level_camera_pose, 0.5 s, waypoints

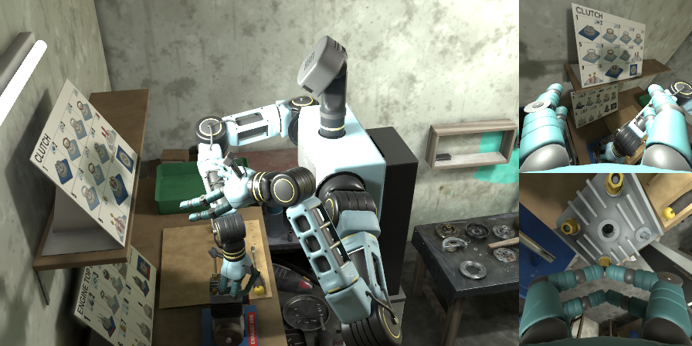R -85 1099 1070, 8 100 -5, 58 0 82, 1, tips 19 -9 108, 19 8 108, -19 6 108, -19 -6 108. L -136 666 953, -82 32 47, 41 -24 88, 112, tips 19 66 131, 19 -66 131, -19 -66 131, -19 66 131. Base. Camera 1305, -2 55 83, 100 3 0
R479775517508600495558500582001t500500500i500500500m500500500r500500500 L466666488418532547541476588112t500500500i500500500m500500500r500500500 B500500500

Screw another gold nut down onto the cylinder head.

R474775515498600491598500478000t500504498i500494496m500496497r500504497 L466666488418532547541477588112
